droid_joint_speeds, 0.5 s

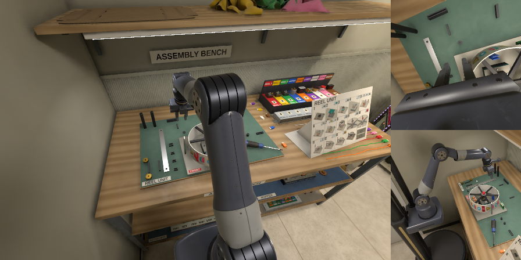R joints -4 43 62 2 64 4, 644 49 167, 19 4 -98, -1 -100 -5, 31. Torso joints 519. Base. Camera 21 133 688, 69 -18 -70, -25 -97 0

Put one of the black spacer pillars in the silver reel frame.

[-0.27, 0.47, -0.80, -0.04, 0.00, -0.10, 0.72, 0.000, 0.000, 0.000, 0.000]
